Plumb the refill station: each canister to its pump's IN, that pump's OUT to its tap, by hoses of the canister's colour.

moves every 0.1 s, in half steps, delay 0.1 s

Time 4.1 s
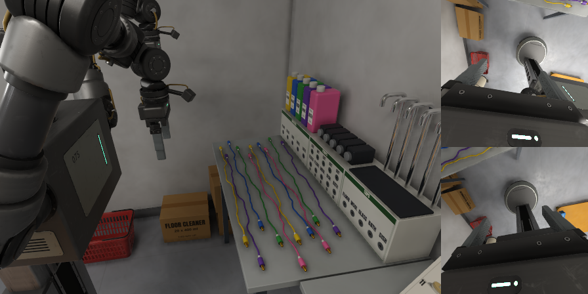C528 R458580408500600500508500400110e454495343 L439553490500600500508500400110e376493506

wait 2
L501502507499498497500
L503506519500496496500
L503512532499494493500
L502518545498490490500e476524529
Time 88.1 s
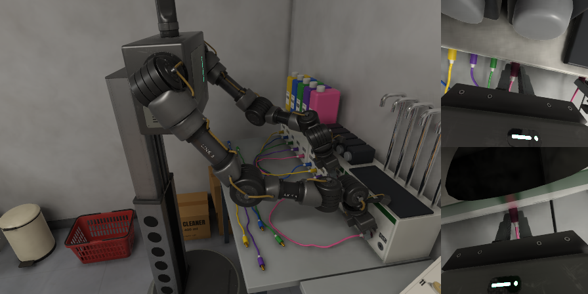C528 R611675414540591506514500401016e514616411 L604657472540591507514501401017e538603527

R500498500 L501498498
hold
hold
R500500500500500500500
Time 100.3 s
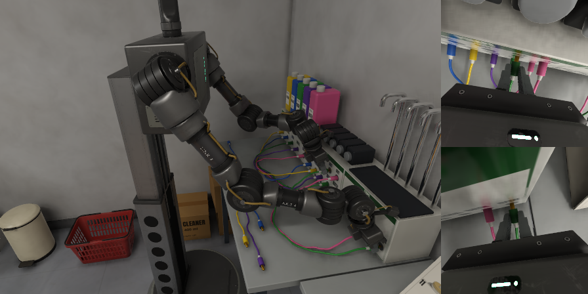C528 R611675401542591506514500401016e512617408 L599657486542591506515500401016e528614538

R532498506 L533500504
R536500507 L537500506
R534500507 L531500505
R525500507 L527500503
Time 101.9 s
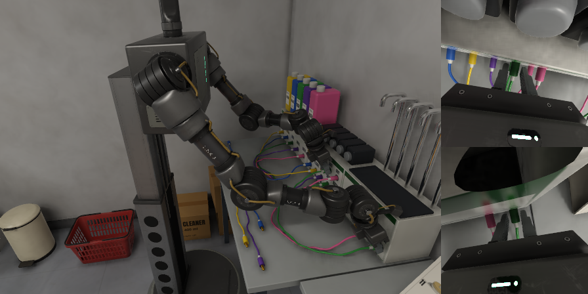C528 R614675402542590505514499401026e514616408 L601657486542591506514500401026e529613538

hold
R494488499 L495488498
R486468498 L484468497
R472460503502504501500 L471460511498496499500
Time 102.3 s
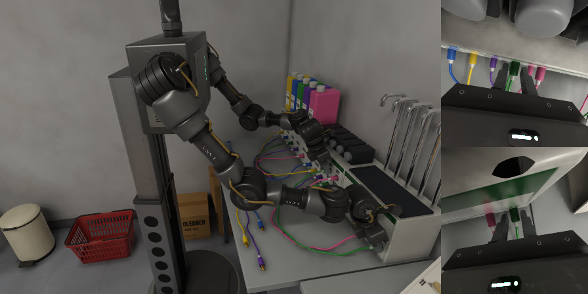C528 R613673402542590506514499401026e514617408 L601656486542591506514500401026e529613538

R462466511504510502500 L456472539498490499500
R451476522505516502500 L443486569496484500500e431548513
R441478528506520501500 L429494589494478499500e409554516
R436482530508522501500 L423498599494474499500
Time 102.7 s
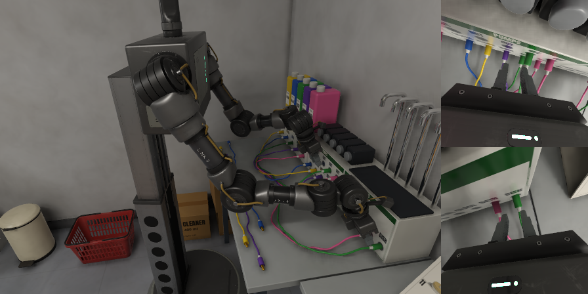C528 R605667404542591505506502400026e507621412 L591650495542591506522497402026e519620538

R433488531508524501500 L419504602494474499500
R434494530508526501500 L419510602494474499500
R433498531508526501500 L421514603495474498500
R436500530507526499500 L424516602495474498500
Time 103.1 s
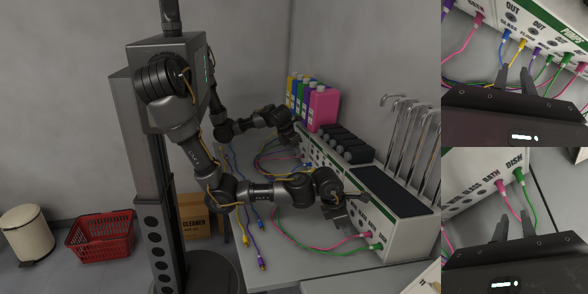C528 R591664410542591503489508401026e494628418 L575651515541591509539491408026e497630543

R436502530507526499500 L423518603495472498500e397518539
R437504529506526501500 L423518603495472498500e396512537
R437504529506528501500 L423518599495472498500e399504540
R437506529504530500500 L424518600496470498500e401496545
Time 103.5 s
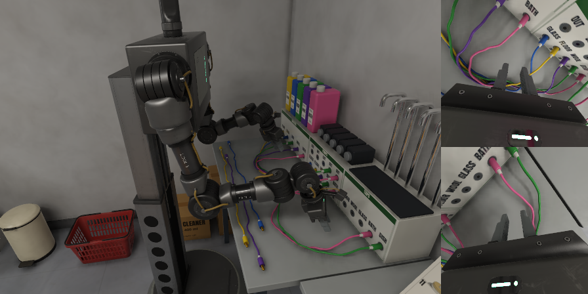C528 R578664417542591499470513405026e480632417 L559655536541590512555486418026e476634551

R436506530504530500500 L424518602496468498500e403490544
R436506530504530500500 L424518602496466498500
R436506530504532500500 L424520602498466499500
R435508532504534500500 L423522603498466499500
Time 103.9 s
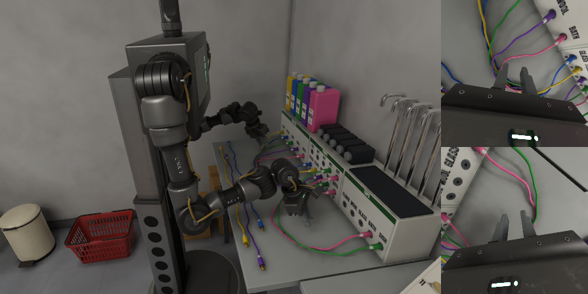C528 R565665423542590492450516415026e471632401 L544659557538590518572483433026e456633559

R438508531504534500500 L424520602498464499500
R436510530504536502500 L423520603500462500500
R436510530502538501500 L424522602500462500500
R436510530502540501500 L424524602499462502500
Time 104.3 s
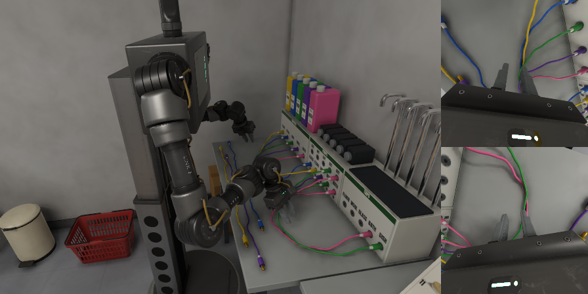C528 R551668429539591484430517430026e479624380 L528663578533591527587482454026e437627565

R436510530501542503500 L423524603499458502500e453488439
R438512531501542503500 L424522602500456500500e480502417
R440514530502544501500 L424522602500454500500e507510416
R446516528502546501500 L430524593500454500500e512506455
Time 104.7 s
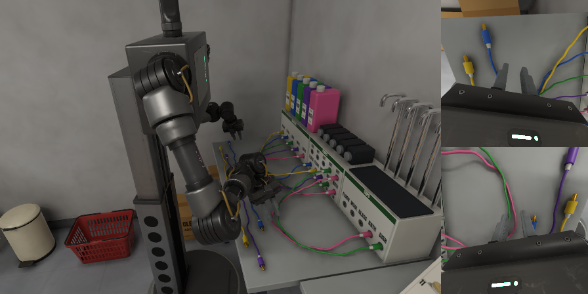C528 R537670435532591473413518454026e491619377 L512669598524591534597482481026e428624554

R453516527502544501500 L439524582500454500500e492496512
R469514521500536500500 L458520560500462500500
R481512513500528500500 L475516535499472502500
R494508504499516502500 L490508513502484501500
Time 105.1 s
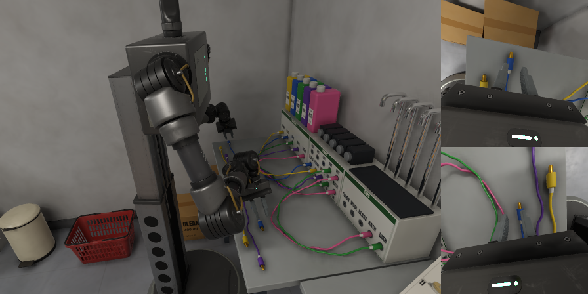C528 R528673439524591466404518481026e494621384 L501674613513591538598482510026e429625550

L497502501502494501500
hold
R498500499
hold
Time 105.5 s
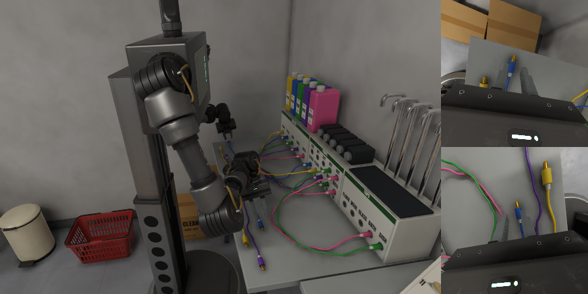C528 R528674440521591465403517485026e494622386 L500675613511591539597482515026e425622558

L502500501499500502500
R498504499496500509500 L504504500501500512500
R496510498491502520500 L504510495503500523500
R497518503489502524500 L501520498504500526500
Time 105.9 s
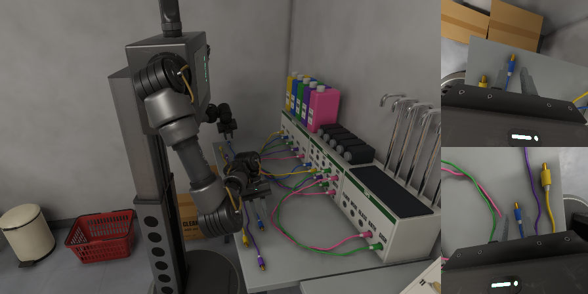C528 R528675439518591463402513485026e493623387 L501675613506591540598487514026e425622562

R498526505491500520500e473522541 L503528499503500523500
R499532502495500511500 L501532498
R497534497 L500530496499500506500
R498528495500500500500 L498524495
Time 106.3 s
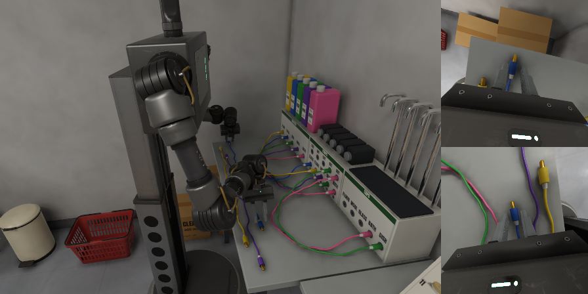C528 R527680440506591458401500486026e489627394 L501681613494591542599500514026e428618581

R499518497 L501516498
R502508501 L500510500
R501502503
hold
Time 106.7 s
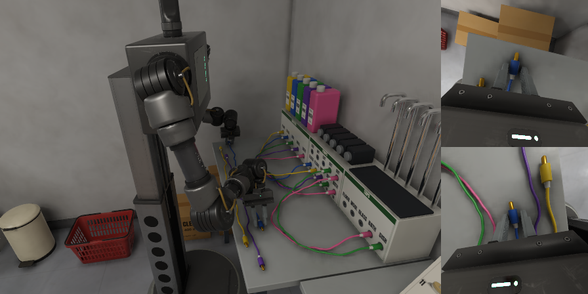C528 R527684439506591458401500485026e487627395 L501684613493591541599501514026e429618583

R500500500500500500474 L498498499500500500474
hold
L500500500
hold
